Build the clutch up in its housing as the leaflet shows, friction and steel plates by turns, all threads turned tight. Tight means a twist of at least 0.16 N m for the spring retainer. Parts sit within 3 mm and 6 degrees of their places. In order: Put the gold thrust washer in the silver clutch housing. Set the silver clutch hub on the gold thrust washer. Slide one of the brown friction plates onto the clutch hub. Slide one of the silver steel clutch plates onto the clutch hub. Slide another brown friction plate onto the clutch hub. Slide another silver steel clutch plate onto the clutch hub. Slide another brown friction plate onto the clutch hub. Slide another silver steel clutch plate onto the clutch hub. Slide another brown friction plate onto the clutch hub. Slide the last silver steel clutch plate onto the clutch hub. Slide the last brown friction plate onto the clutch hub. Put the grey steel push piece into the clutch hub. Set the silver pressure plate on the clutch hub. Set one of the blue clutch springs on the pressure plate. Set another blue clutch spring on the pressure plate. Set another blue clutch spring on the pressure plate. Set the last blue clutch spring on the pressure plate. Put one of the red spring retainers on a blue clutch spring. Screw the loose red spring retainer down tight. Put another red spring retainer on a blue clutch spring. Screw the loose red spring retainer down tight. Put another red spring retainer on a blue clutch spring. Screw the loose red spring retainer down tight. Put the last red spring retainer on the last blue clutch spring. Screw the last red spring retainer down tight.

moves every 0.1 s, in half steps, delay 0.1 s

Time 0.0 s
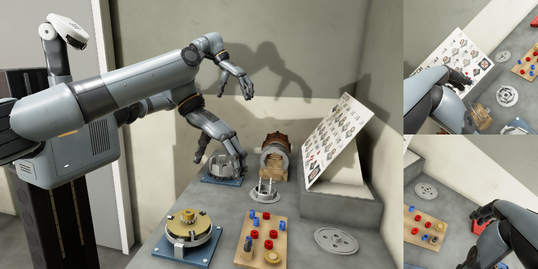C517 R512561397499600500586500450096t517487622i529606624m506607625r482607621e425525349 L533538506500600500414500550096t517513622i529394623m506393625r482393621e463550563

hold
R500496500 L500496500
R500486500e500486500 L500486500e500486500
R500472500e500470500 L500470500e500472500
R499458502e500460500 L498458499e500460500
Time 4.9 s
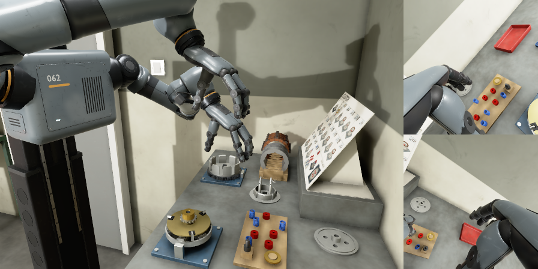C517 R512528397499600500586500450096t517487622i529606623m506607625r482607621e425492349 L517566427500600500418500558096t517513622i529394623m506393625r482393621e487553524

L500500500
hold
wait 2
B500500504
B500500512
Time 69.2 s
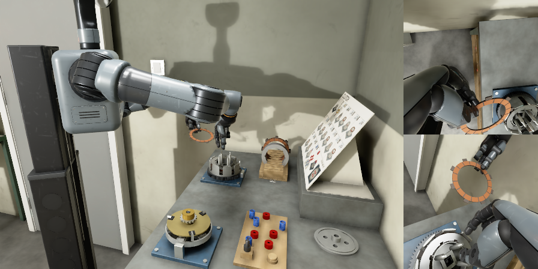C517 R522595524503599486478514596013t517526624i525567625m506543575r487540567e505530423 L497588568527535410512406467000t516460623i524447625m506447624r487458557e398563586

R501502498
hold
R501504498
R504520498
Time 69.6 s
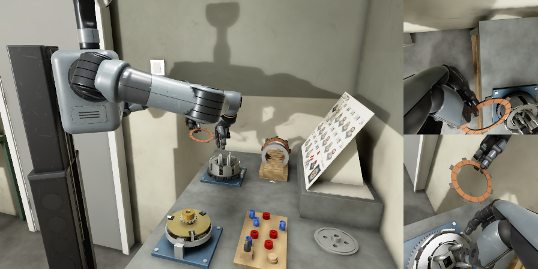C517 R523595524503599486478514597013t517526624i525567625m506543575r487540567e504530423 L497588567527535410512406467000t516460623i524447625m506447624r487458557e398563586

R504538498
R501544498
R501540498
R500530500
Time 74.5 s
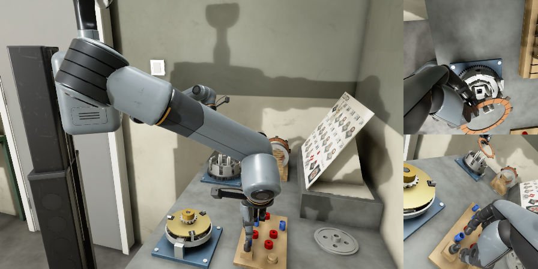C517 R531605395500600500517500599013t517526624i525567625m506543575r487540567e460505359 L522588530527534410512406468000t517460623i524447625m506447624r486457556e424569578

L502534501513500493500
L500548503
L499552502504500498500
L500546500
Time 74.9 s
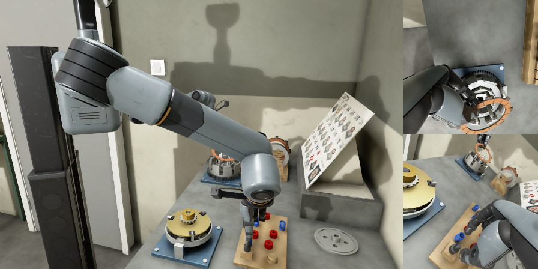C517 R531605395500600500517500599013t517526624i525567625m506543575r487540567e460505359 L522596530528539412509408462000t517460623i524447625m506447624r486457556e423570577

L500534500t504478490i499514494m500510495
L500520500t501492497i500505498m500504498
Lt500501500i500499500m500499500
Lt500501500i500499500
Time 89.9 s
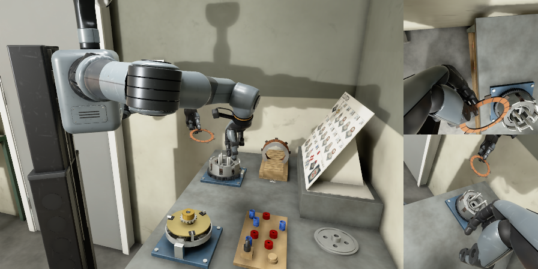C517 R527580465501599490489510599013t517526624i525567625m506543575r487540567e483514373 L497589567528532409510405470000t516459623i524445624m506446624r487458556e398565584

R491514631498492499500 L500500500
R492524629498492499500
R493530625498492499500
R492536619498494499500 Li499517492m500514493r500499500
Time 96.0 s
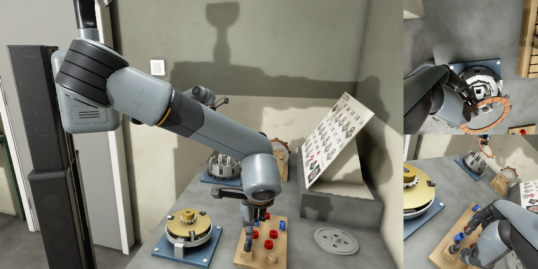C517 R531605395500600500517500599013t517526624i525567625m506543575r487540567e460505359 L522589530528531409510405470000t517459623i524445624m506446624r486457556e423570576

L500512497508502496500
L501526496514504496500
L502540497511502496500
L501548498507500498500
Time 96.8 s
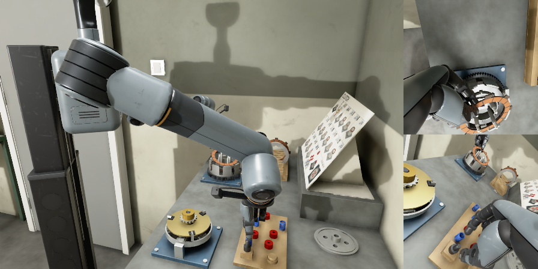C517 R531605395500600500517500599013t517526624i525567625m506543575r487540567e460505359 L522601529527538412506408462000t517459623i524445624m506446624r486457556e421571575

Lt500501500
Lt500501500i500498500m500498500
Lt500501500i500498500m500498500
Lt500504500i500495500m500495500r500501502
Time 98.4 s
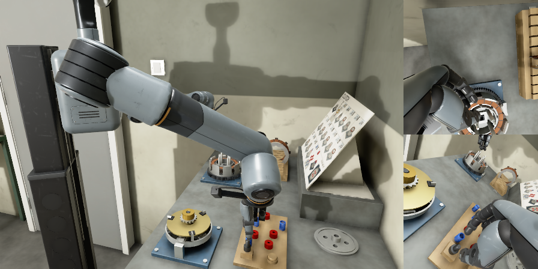C517 R531605395500600500517500599013t517526624i525567625m506543575r487540567e460505359 L527596538532550420496416446012t517467623i525439625m506439624r487460567e422568579

L591476485564500459500
L591484485564500459500
L588490486562498460500
L585496486560498461500e559488468
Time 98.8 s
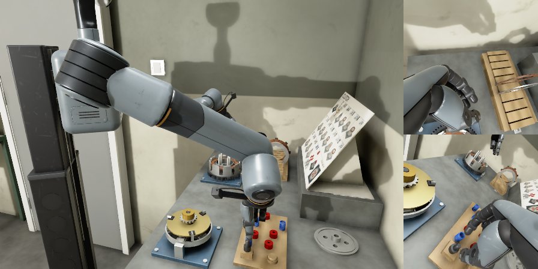C517 R531605395500600500517500599013t517526624i525567625m506543575r487540567e460505359 L547591536549570448476453415012t517467623i525439625m506439624r487460567e436565576

L578502485556500462500e555488467
L562508486541500474500
L543514488522500485500
L522512495
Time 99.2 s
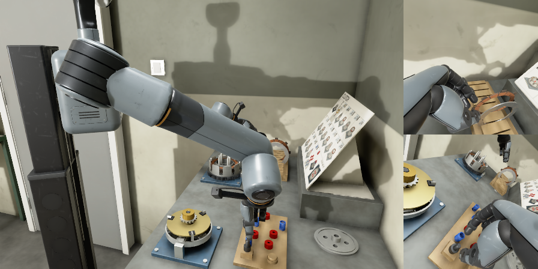C517 R531605395500600500517500599013t517526624i525567625m506543575r487540567e460505359 L565592534567570477470498405012t517467623i525439625m506439624r487460567e449562567

hold
hold
hold
L512512494504500498500
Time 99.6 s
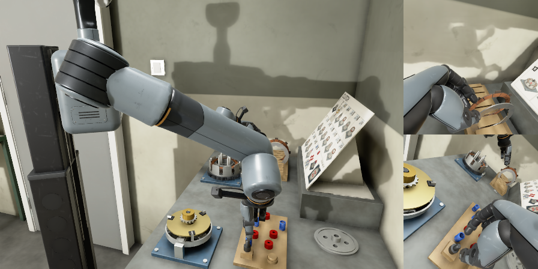C517 R531605395500600500517500599013t517526624i525567625m506543575r487540567e460505359 L567593534569569478470500405012t517467623i525439625m506439624r487460567e450562566

L524526489507502498500
L528528487
L525526492t500498500i500503500m500503500
L515514497t500496500i500505500m500505500
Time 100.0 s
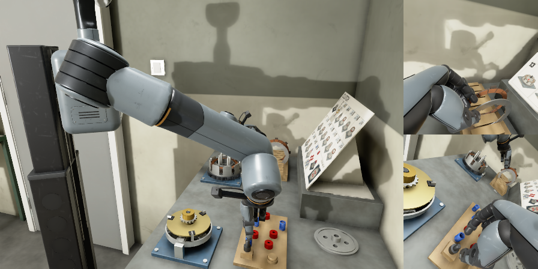C517 R531605395500600500517500599013t517526624i525567625m506543575r487540567e460505359 L571598532569570480469503405012t517467623i525439625m506439624r487460567e453562562

hold
L499500502t500496500i499505500m500505500
Lt500497500i500505500m500505500
Lt500497500i500505500m500505500
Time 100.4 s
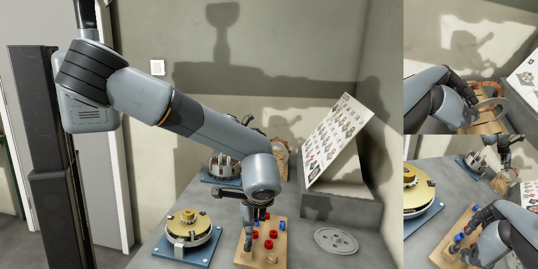C517 R531605395500600500517500599013t517526624i525567625m506543575r487540567e460505359 L573599531569569480469503405002t517463623i524444625m506445625r487460567e454562560

Lm500500499
Lt501489497i500506498m500505497r500500499
L500492497t503478491i499511495m500511494r500500497
L500482497t504470485i499516492m500515492
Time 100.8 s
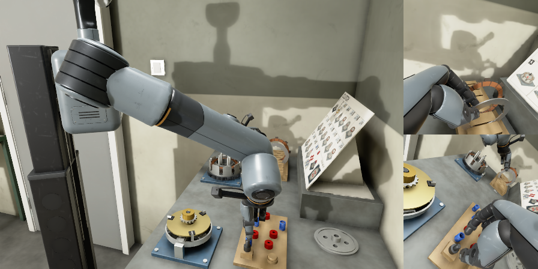C517 R531605395500600500517500599013t517526624i525567625m506543575r487540567e460505359 L573599532569569480469503405000t517462624i524447625m506446625r487460566e454562560

L500466500r500500497e504488511
L496456502497500500500t505471485i499517492m500516491r500500497
L483450509487498507500r500500497
L463450517470496515500r500500497
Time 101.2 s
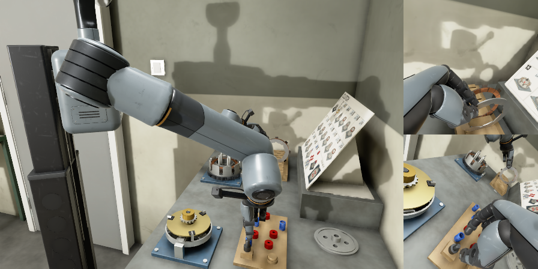C517 R531605395500600500517500599013t517526624i525567625m506543575r487540567e460505359 L573593532569569479469502405000t516459623i524447625m506447624r487460563e454560562

L435460517453492524500
L411472509439488531500m500515492r500499497e450518534
L399480499433488533500e446524526
L395484491431488535500e440532514
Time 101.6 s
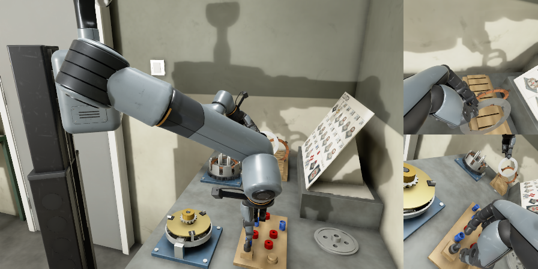C517 R531605395500600500517500599013t517526624i525567625m506543575r487540567e460505359 L560585534560570461478467408000t516459623i524447625m506448624r487459559e447563569

L393492486431488535500t505472486r500499498e438538501
L393498486431488535500e432540492
L395516488434490534500e426544484
L405530488439492531500e423542477
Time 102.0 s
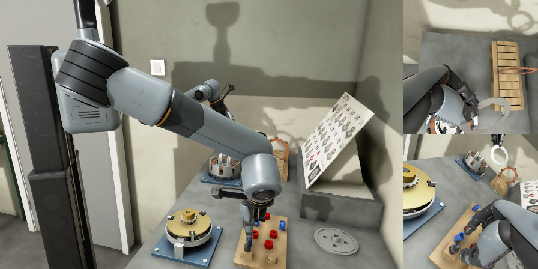C517 R531605395500600500517500599013t517526624i525567625m506543575r487540567e460505359 L537582531549556433499424436000t517459623i524447625m506448624r487458557e433570570

L425536491452492525500
L449530493468494518500
L475518496483498509500
hold
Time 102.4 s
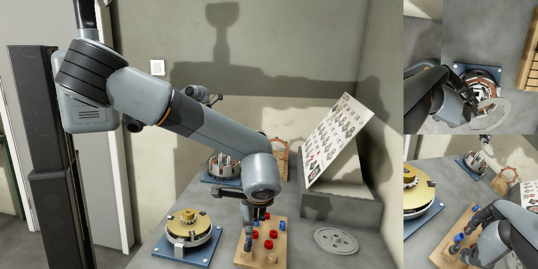C517 R531605395500600500517500599013t517526624i525567625m506543575r487540567e460505359 L520587529545538419517408466000t517459623i524447625m506448624r486458556e419578566

L500502500
hold
hold
hold
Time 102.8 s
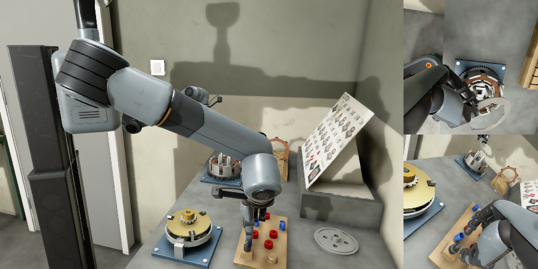C517 R531605395500600500517500599013t517526624i525567625m506543575r487540567e460505359 L519588529545536418519407469000t517459623i524447625m506448624r486458556e418578565

L500514500508504499500
L502530501515506497500
L502542501511504496500
L500548500504502498500
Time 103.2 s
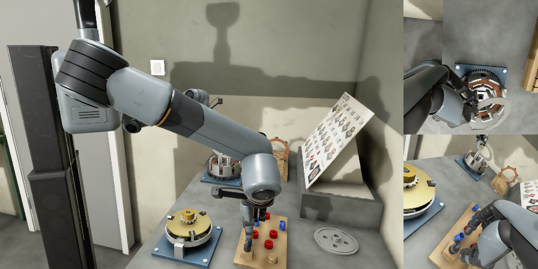C517 R531605395500600500517500599013t517526624i525567625m506543575r487540567e460505359 L520594529543541420516409462000t517459623i524447625m506448624r486458556e417578566

L499542502
L499532502t503478490i499514494m500511494
L500518500t501492497i500505498m500504498
Lt500501500i500499500m500499500
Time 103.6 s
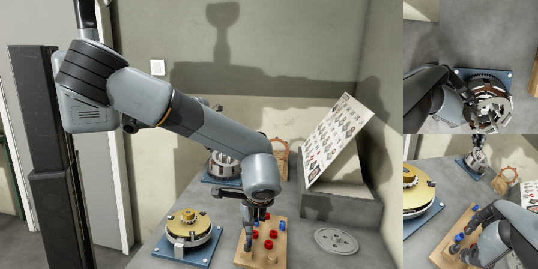C517 R531605395500600500517500599013t517526624i525567625m506543575r487540567e460505359 L519601529542542420516409461000t517460623i524447625m506448625r486458556e415578565

L498500499t500501500
Lt500501500i500498500m500498500
L500500500t500502500i500498500m500498500
Lt500505500i501493500m500493500r500501502
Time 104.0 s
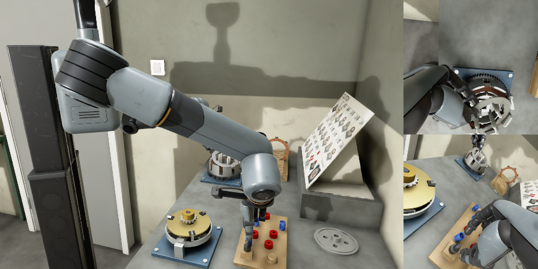C517 R531605395500600500517500599013t517526624i525567625m506543575r487540567e460505359 L519601529543542420516409461002t516462623i524444625m506445625r486458556e415579565

Lt500506500r500501505
Lt500503500i500496499r500501505
Lr500501506
Li500501500r500501505
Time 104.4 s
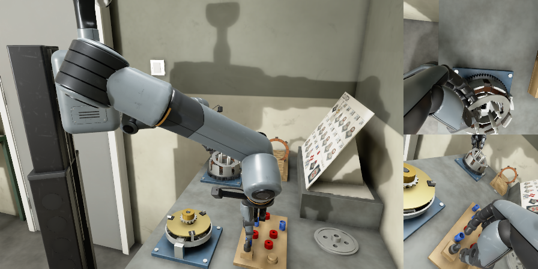C517 R531605395500600500517500599013t517526624i525567625m506543575r487540567e460505359 L519601529543542420516409461012t516467623i525438624m506439625r487459562e415579565

Lt500501500r500501505
Lr500500503
hold
hold
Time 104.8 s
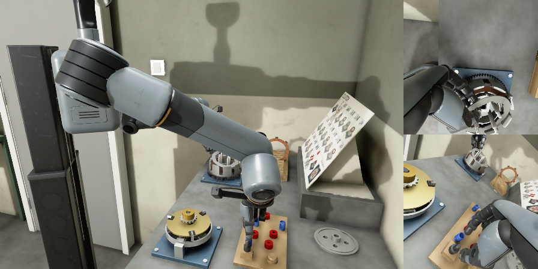C517 R531605395500600500517500599013t517526624i525567625m506543575r487540567e460505359 L519601529543542420516409461013t516468623i525439625m506439625r487460566e415579565

L490492515
L486482530503500500500
L502470540514504496500
L524462540527508491500
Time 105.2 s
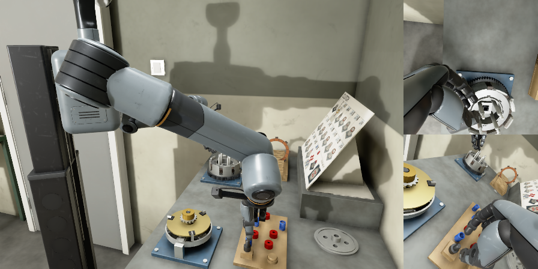C517 R531605395500600500517500599013t517526624i525567625m506543575r487540567e460505359 L518598534542545421514411457013t516468623i525439625m506439625r487460567e414577568

L563456524547512483500
L595458506562516480500
L611460499569518478500
L613466496571518475500e605446507
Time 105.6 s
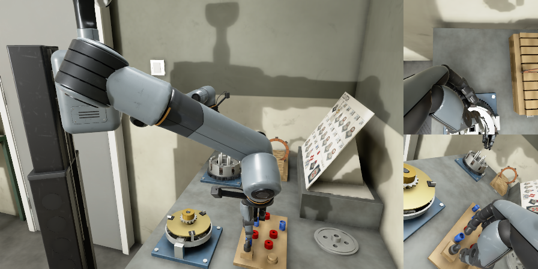C517 R531605395500600500517500599013t517526624i525567625m506543575r487540567e460505359 L533591538542565436499430429013t516468623i525439625m506439625r487460567e427572572

L611472496570518474500e595446496
L608478499570518474500e586448485
L607484498568516475500e578454473
L598490496561514477500e567460467
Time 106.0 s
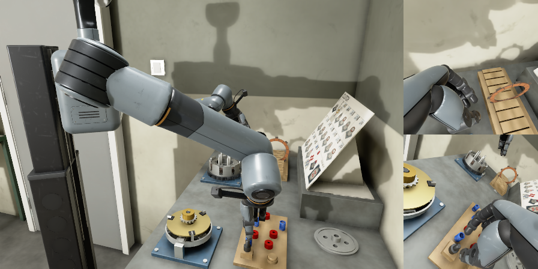C517 R531605395500600500517500599013t517526624i525567625m506543575r487540567e460505359 L560586538549583473476483404013t516468623i525439625m506439625r487460567e452558569

L573502495542512482500
L548512495524508489500
L522512497
L506506499
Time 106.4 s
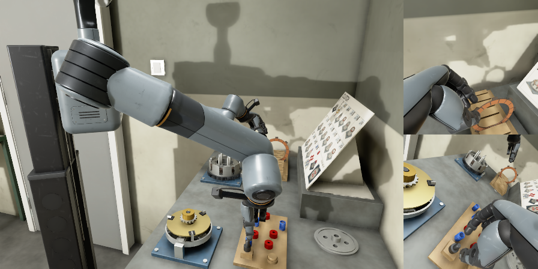C517 R531605395500600500517500599013t517526624i525567625m506543575r487540567e460505359 L572587537555583488470506405013t516468623i525439625m506439625r487460567e459554564

hold
hold
L508506509493500502500
L513512518483502505500
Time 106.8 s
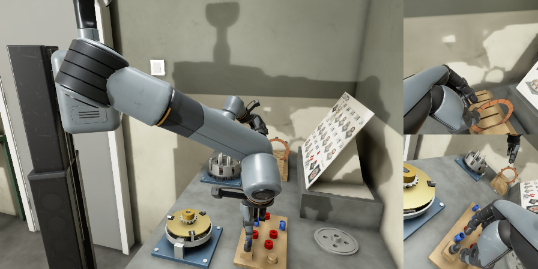C517 R531605395500600500517500599013t517526624i525567625m506543575r487540567e460505359 L572588538555582487470505405013t516468623i525439625m506439625r487460567e459554564

L519520518482502506500
L521528512485500506500
L522526502
L517524495497500500500t500498501i500504500m500504500
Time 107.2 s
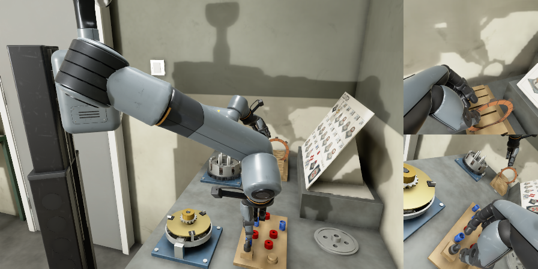C517 R531605395500600500517500599013t517526624i525567625m506543575r487540567e460505359 L576593540552583477470493405013t516468623i525439625m506439625r487460567e460554563

L509514495t500496501i499506500m500506500
L501506498t500496500i499506499
Lt500494500i499507500m500506500
L499500502t500494500m500505500
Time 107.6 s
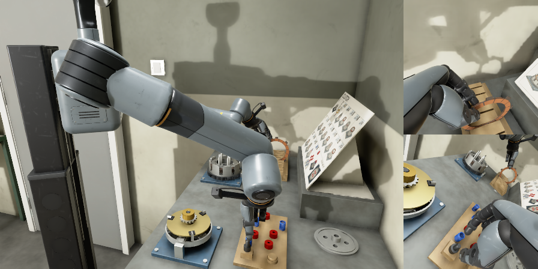C517 R531605395500600500517500599013t517526624i525567625m506543575r487540567e460505359 L578595540552582477470492405003t516464624i524445625m506445625r487460567e461554560

hold
Lt502488496i499507497m500506497r500500499
Lt503477489i499513494m500511493r500500497
L500492500t505468483i499517491m500515490
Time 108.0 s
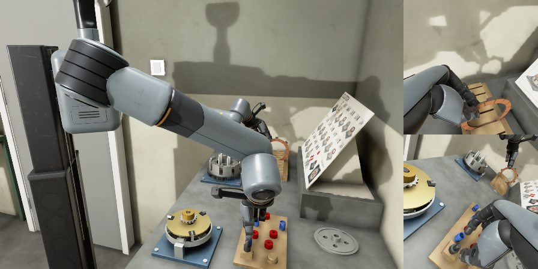C517 R531605395500600500517500599013t517526624i525567625m506543575r487540567e460505359 L578595540552582477470492405000t516462624i524447625m506447625r487460566e461554560

L500480500r500500497
L500468503t505468485i499518492m500515492r500500497
L499458504497500500500t505469485r500500497e503484515
L487442510489500504500r500500497e498482529
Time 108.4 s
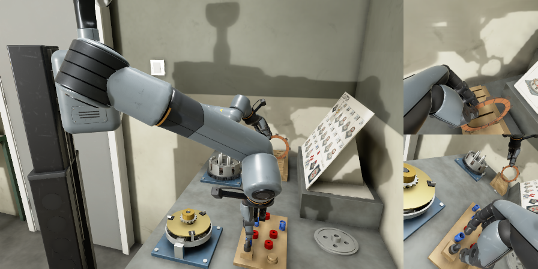C517 R531605395500600500517500599013t517526624i525567625m506543575r487540567e460505359 L578591540552582477470492405000t516461623i524448625m506447624r487460562e462553561

L469432516477498510500
L436444513457496519500m500515491r500499497
L406464502440494527500
L389490488432494530500e439538535
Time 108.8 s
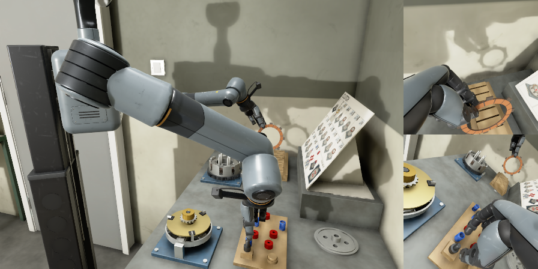C517 R531606395500600500517500599013t517526624i525567625m506543575r487540567e460505359 L568578542545579459474467409000t516461623i524448625m506448625r487459559e458551568

L382508478429494531500r500499498e429548525
L379522472428494532500e420558510
L380530471428496532500e414562498
L386548473432496530500e408562488
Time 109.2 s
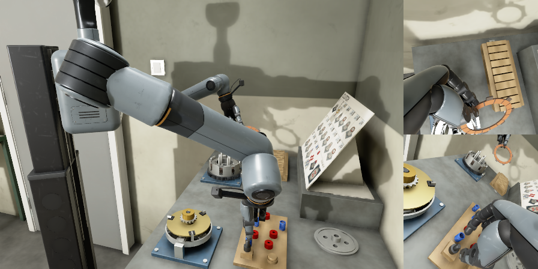C517 R531605395500600500517500599013t517526624i525567625m506543575r487540567e460505359 L543579536533557425491423437000t516461623i524448625m506448625r487458557e443562574

L397560475439496528500
L421556480454498519500
L450542489470498512500
L477524494485500509500
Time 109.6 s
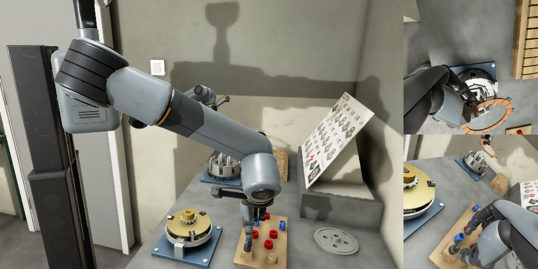C517 R531605395500600500517500599013t517526624i525567625m506543575r487540567e460505359 L523589531528529409506404472000t516461623i524448625m506448625r487458556e425573570

hold
hold
L500500500500500500500
L498502499
